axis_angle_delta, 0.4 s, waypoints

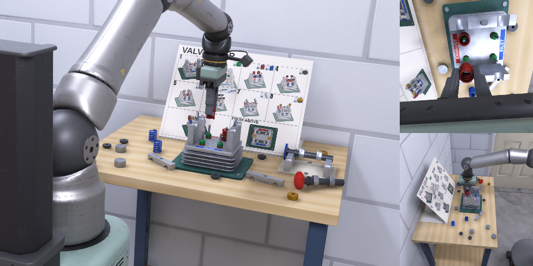R 674 -94 145, 0 0 -100, -100 -1 0, 23. Camera -808 -461 545, 92 24 -29, 28 -96 8

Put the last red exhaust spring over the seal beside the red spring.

position: 0.1 0.0 -0.9; rotation: -0.74 -0.67 -0.02 0.1; gripper: 0.1
